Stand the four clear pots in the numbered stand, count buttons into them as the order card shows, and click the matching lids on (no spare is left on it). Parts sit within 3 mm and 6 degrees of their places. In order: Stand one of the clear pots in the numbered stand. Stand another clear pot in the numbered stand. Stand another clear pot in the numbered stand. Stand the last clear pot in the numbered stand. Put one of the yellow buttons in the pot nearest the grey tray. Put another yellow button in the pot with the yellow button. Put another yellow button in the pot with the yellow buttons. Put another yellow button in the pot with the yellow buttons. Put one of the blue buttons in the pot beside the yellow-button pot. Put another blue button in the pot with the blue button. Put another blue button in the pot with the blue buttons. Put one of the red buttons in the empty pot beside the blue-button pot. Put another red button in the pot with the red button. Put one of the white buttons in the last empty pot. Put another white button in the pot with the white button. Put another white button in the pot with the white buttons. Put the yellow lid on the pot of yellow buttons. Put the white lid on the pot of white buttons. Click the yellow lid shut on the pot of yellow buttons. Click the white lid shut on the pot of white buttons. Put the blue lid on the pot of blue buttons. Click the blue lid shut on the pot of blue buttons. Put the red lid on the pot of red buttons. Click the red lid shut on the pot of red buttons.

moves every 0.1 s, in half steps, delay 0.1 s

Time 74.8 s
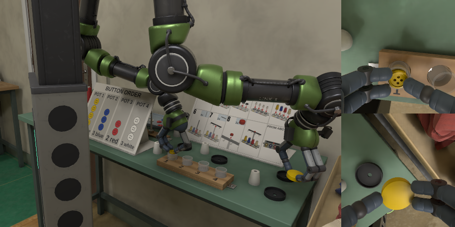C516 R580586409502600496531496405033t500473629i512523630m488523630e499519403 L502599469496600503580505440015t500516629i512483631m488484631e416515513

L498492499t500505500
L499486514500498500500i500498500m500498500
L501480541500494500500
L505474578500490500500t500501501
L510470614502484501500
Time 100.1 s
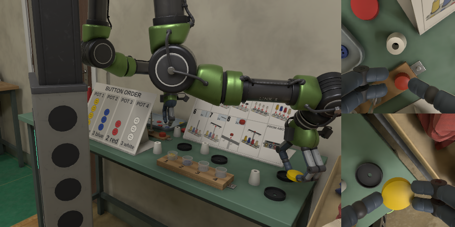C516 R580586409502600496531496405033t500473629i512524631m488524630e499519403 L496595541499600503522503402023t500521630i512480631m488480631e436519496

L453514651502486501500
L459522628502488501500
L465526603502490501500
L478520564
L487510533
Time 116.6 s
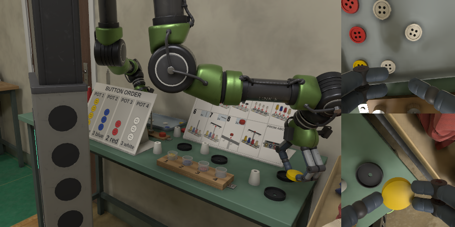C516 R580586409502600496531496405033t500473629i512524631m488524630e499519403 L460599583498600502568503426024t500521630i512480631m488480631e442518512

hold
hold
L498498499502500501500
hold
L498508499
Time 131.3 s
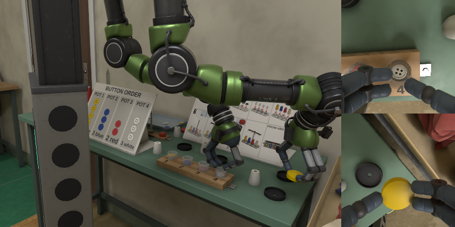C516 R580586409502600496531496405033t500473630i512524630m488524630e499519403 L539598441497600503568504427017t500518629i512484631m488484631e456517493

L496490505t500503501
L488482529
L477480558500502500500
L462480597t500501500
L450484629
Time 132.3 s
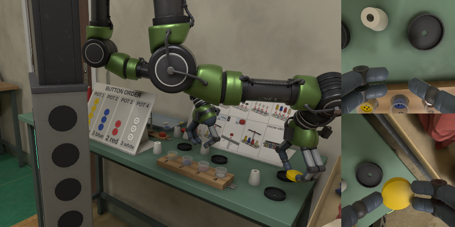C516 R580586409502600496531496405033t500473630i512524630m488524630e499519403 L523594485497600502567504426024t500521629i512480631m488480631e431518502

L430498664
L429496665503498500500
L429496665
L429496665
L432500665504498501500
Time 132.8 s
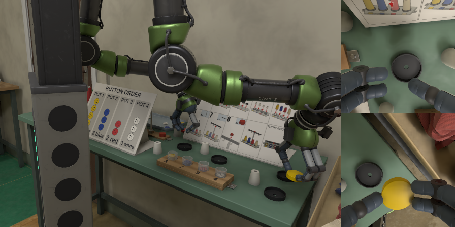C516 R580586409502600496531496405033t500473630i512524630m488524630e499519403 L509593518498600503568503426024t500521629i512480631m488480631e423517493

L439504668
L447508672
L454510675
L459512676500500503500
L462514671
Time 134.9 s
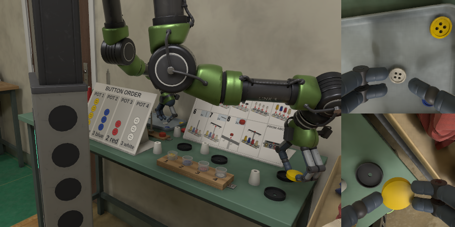C516 R580586409502600496531496405033t500473630i512524630m488524630e499519403 L494606577497600504567505426024t500521629i512480631m488480631e448517516

Lt500495500i500505500m500505500
L498506499i500505500m500505500
Lt500496501i500505500m500505500
Lt500498501i500505500m500502500
L497504500t500499500i500501499m500501499
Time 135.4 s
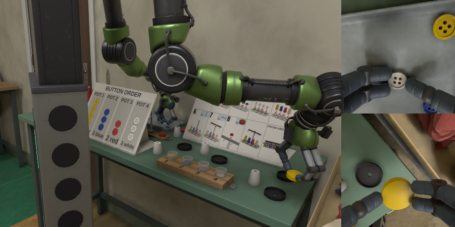C516 R580586409502600496531496405033t500473630i512524630m488524630e499519403 L495608577497600504567505426015t500517629i512485631m488485631e449517517

L497504500t500497498i500502498m500503498
L497500500t500495497i500504497m500504497
L497494500
L497488500
L498480496500498500500t500497499
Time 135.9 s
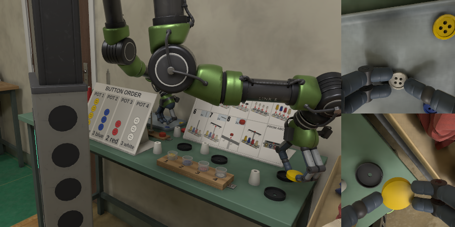C516 R580586409502600496531496405033t500473630i512524630m488524630e499519403 L495608577497600504567505426012t500515628i512486630m488485630e449517516

L502466481
Rt500506497 L508452458
L515444423500498500500
L521442392500496500500t500495498
L526452366
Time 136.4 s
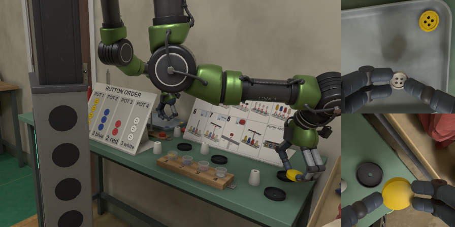C516 R580586409502600496531495405033t500474629i512524631m488524630e499519403 L496600570497600504568505427012t500515628i512486630m488486630e444519506

L529462350501494498500
L531476341
L533484338500496497500
L539492337
L545496339
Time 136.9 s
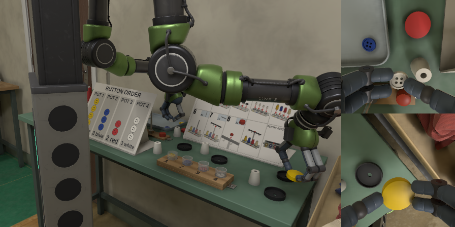C516 R580586409501600496531496405033t500474629i512524631m488524630e499519403 L503593539497600505571506429012t500515629i512486630m488486630e429518491

L552500343497502498500
L558502345
L561502344496504499500
L562504343
L562506343
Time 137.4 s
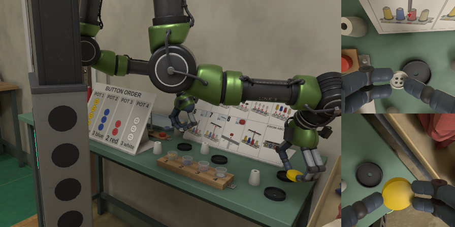C516 R580586409501600496531496405033t500474629i512524631m488524630e499519403 L514593507496600505570506429012t500515629i512486630m488486630e423517498

L561508342498504499500
L561506342
L559506340
L559506340497502498500
L556508341
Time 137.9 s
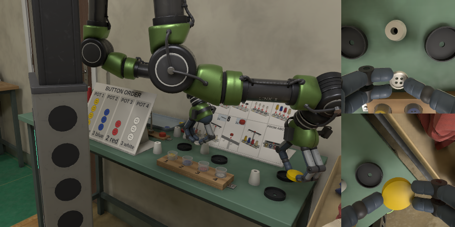C516 R580586409502600496531496405033t500474629i512524631m488524630e499519403 L527595476496600505568506427012t500515629i512486630m488486630e436519502

L553510348t500495496i500503499m500503499
L548510357
L541512380
L532512403
L518508438
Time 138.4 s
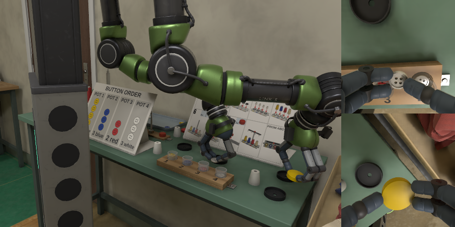C516 R580586408501600496531496405033t500474629i512524631m488524630e499519403 L537597447497600504568506427012t500515628i512485631m488485631e454518494

hold
hold
hold
hold
hold
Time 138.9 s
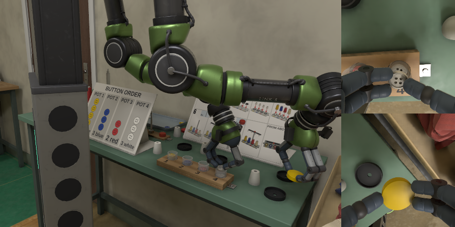C516 R580586409502600496531496405033t500474629i512524631m488524630e499519403 L539598441497600504568505427012t500515627i512485631m488485631e456517493

hold
Lt500497499m500503499
L497500500t500499500i500501500m500501500
L497502500t500501500i500499500m500499500
Lt500502500i500497500m500497500
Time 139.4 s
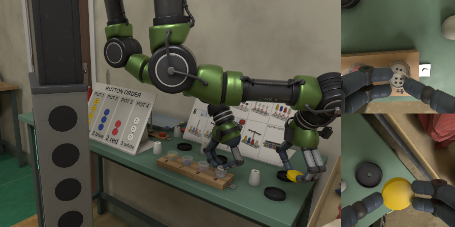C516 R580586408501600496531496405033t500474629i512524631m488524630e499519403 L539598441497600504568505427012t500515628i512485631m488485631e456517493

Rt500504499i500495498 Lt500504500i500496500m500496500
L499494502t500504501i500495500m500495500
L496488505t500504501i500496500m500496500
L489482527500498500500t500512501i500489500m500489500
L481478556500494500500t500514501i500487500m500487500
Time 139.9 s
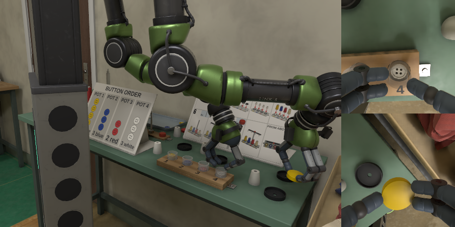C516 R580586408501600496531496405033t500474629i512524631m488524630e499519403 L539597442497600504568505427026t500521629i512479631m488478631e455517493

L470474593500488500500t500512501
L459472623500484500500m500494500
L452472645500478500500
L448472657502474501500
L445474660502472501500
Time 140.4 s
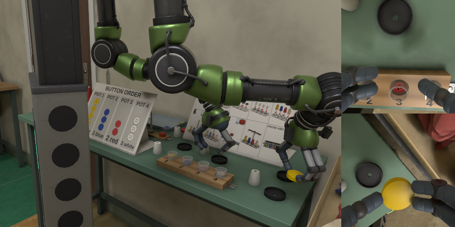C516 R580586409501600496531496405033t500474629i512524631m488524630e499519403 L532592466497600503576504435048t500533630i512468631m488468631e439519502

L443474661502470501500
L443474661502470501500
L440472661502470501500
L441470660502470501500
L441468660502470501500
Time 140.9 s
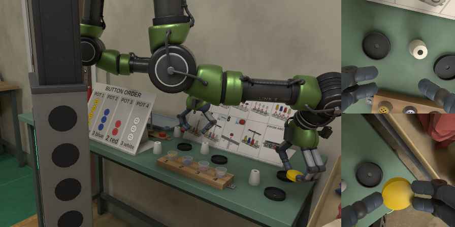C516 R580586409502600496531496405033t500474629i512524631m488524630e499519403 L520586499495600501588505453048t500533630i512468631m488468631e422517500

L441466660503470502500
L440466661503470502500
L438468660504468501500
L434476659504466501500
L429486658503464502500
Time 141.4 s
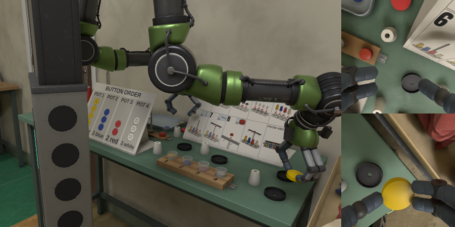C516 R580586409501600496531496405033t500474629i512524631m488524630e499519403 L509580531495600500596505473048t500533630i512468631m488468631e422516489

L422498658503464502500
L418510657502464501500
L413520653502462501500
L410526651502462501500
L408530647502460501500
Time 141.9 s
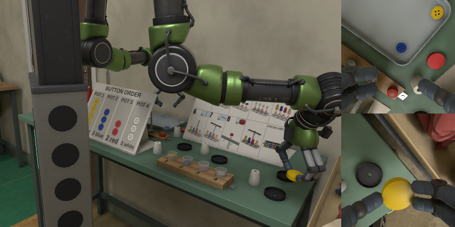C516 R580586409502600496531496405033t500474629i512524631m488524630e499519403 L493582563495600499600505499048t500533630i512468631m488468631e434518489

L405534644503460502500
L403536643503460502500
L401536643503462502500
L401536643502462501500
L399534642502462501500
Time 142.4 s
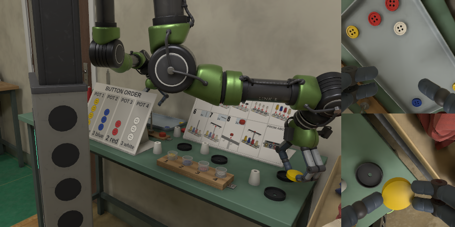C516 R580586409502600496531496405033t500474629i512524631m488524630e499519403 L474589592495600498596505526048t500533630i512468631m488468631e442519505

L400532640503460500500
L402530634503464500500
L409526627503466500500
L419522607502474501500
L433516585502480501500
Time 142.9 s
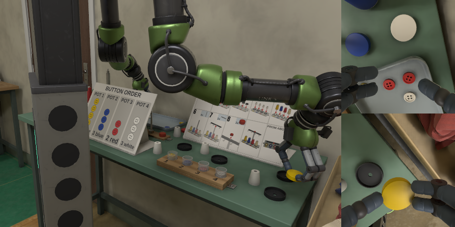C516 R580586409502600496531496405033t500474629i512524631m488524630e499519403 L455595618497600497587504549048t500533630i512468631m488468631e441515528

L456510552502488501500
hold
hold
hold
hold
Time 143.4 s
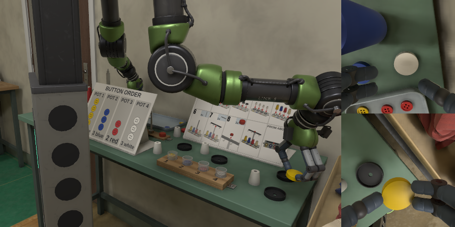C516 R580586409502600496531496405033t500474629i512524631m488524630e499519403 L449597625496600497584505554048t500533630i512468631m488468631e440513535

hold
L500498500
R494500501 L500500500
R478502516 L500516503t500497499i500502499m500502499
R454504533 L501534506502498501500t500498500m500502500
R426508556 L504548511t500498499m500502499
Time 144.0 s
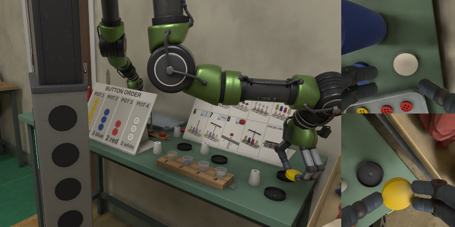C516 R578586410502600496531496405033t500474629i512524631m488524630e496519403 L450598625496600497584505554046t500532629i512468631m488469631e440512537

R403508572 L506554512t500500501i500500501m500500501
R388510585 L506548512i500501500m500501500
R380510589 L505540509t500496500i500504500m500504500
R378512590 L503524505t500495500i500505500m500505500
R380512589 L503512500t500494500i500505500m500505500
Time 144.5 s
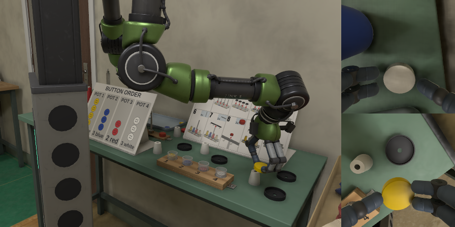C516 R558588426502600495531495405033t500474629i512524631m488524630e476518401 L451608628496600498584505554041t500530630i512471630m488471631e440508545

R380512589 Lt500495500i500505500m500505500
R380512589 Lt500501500i500505500m500500499
R378512590 Lt500499500i500501500m500501500
R377512592 Lt500498499i500501499m500502499
R377512592 Lt500495499i500502499m500505499
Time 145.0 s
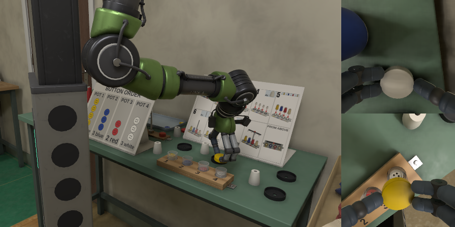C516 R533591445502600495531494405033t500474629i512524631m488524630e466514386 L451609628496600498584504554035t500527629i512475631m488473631e440508546

R378512590 Lt500494498i500504498m500505498
R383512588
R389510583
R405508573 Li500503499
R423506559
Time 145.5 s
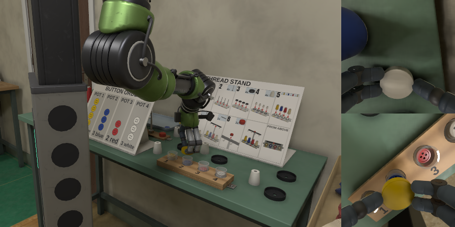C516 R510593463502600495531494405033t500474629i512524631m488524630e479513374 L451609628496600498584504554034t500526628i512475630m488474630e440508546

R450504537
R472502519
hold
hold
R498500499502500501500
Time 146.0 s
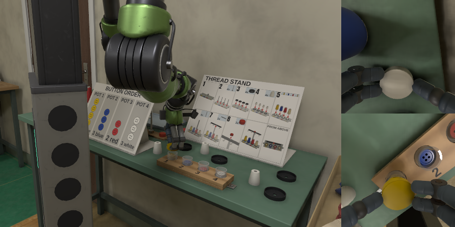C516 R502594469502600495531495405033t500474629i512524631m488524630e484514375 L451609628496600498584504554034t500526628i512475630m488474630e440508546

hold
hold
hold
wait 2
R502500497
hold
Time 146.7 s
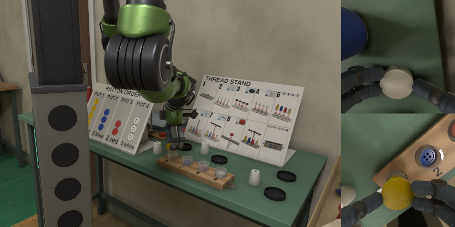C516 R502594469501600496531496405033t500474629i512524631m488524630e484514375 L451609628496600498584504554034t500526628i512475630m488474630e440508546

hold
hold
hold
R498510499
R497520500
R497524500
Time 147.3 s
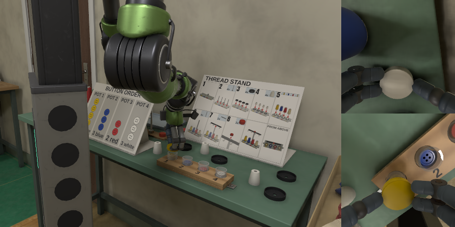C516 R502595469501600496531496405033t500474629i512524631m488524630e484514375 L451609628496600498584504554034t500526628i512475630m488474630e440508546

R498524499
R500520497
R500516497
R500512497t500504499i500494497
R498508499t500503499i500496497m500496498
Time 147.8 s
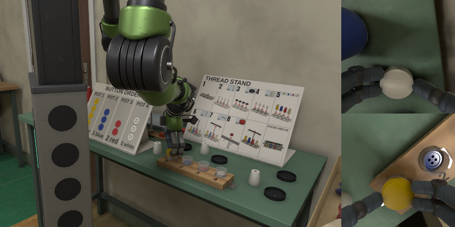C516 R502600469501600496531496405033t500474629i512524631m488524630e484515376 L451609628496600498584504554034t500526628i512475630m488474630e440508546

R498506499t500501500i500499500m500499500
R498506499t500500499i500501501m500501501
Rt500498500i500503501m500503501
Rt500497500i500504501m500504501
R498504496t500496500i500505500m500505500
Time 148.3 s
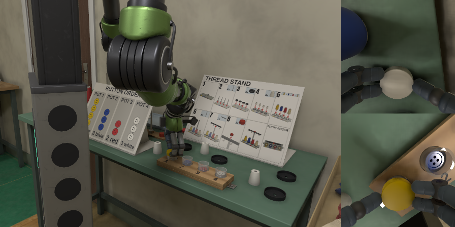C516 R502600469501600496531496405038t500471629i512526631m488526631e484515377 L451609628496600498584504554034t500526628i512475630m488474630e440508546

R500500497500500500500m500503500
Rt500499500i500503500m500503500
hold
hold
R500484497
R500470497t500504500i500496500m500496500
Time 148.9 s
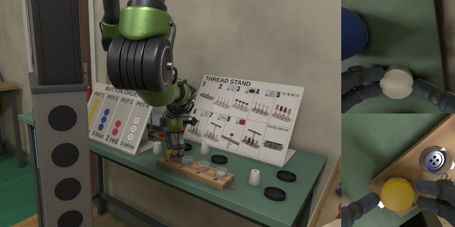C516 R502600469501600496531496405044t500469629i512530631m488530631e484515377 L451609628496600498584504554034t500526628i512475630m488474630e440508546

R499468494t500512500i500488500m500488500
R498478496i500488500m500488500
Rt500503500i500498500m500498500
R498498499t500503499i500497499m500498499
R500502497t500503500i500496500m500496500
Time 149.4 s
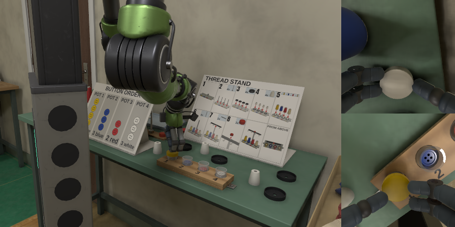C516 R502596469501600496531496405026t500478629i512521631m488521631e484514375 L451609628496600498584504554034t500526628i512475630m488474630e440508546

R501506498t500502499i500498499m500498499
R501506498t500503499i500497499m500497499
R498510499t500502501i500498500m500498500
R498514499t500501500i500499500m500499500 Lt500496500i500504499m500505499
R500518497t500502499i500498499m500498499
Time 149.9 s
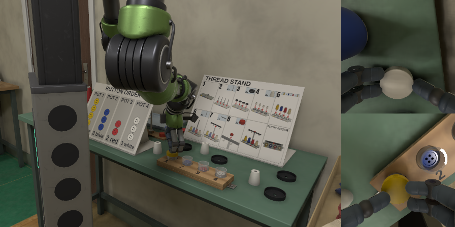C516 R502598469501600496531495405018t500482629i512517630m488517630e484514376 L451609628496600498584504554034t500526628i512475630m488474630e440508546

R500522497t500501500i500499500m500500501
R500524497t500502500i500498500m500499500
R499522494t500503500i500497499m500497499
hold
hold
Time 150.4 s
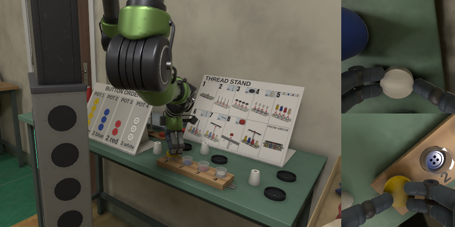C516 R502599470502600497531496405011t500487625i512514629m488515628e484515377 L451609628496600498584504554034t500526629i512476630m488474630e440508546

hold
R499500492t500500502i500499501m500499501
R499480492
R499462494t500494504i500505502m500504502
R500450497t500485504i500513502m500513502
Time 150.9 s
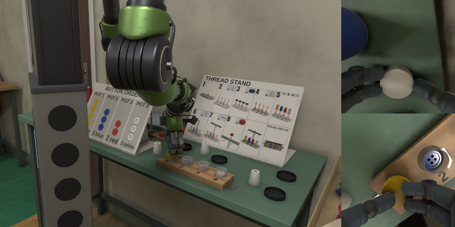C516 R502597469501600496531496405009t500487627i512513629m488514629e484514375 L451609628496600498584504554033t500526629i512476630m488474630e440508546

R498458499t500480503i500518502m500518502
Rt500483502i500516502m500516502
hold
hold
Rt500499500
